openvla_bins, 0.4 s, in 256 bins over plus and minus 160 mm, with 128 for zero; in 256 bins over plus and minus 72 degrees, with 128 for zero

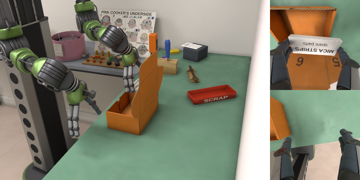R -174 114 1005, 23 90 38, -46 45 -77, 126, tips 0 -76 146, 12 74 147, -12 74 147. L 15 -35 1194, 31 89 32, 49 -44 75, 125, tips 0 71 146, 12 -71 147, -12 -70 147. Base. Camera 696, -5 -88 -48

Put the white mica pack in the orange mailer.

128 128 128 128 128 128 255 128 128 128 128 128 128 128 128 128 109 153 118 132 121 131 222 128 128 128 128 128 128 128 128 128 128 128 128
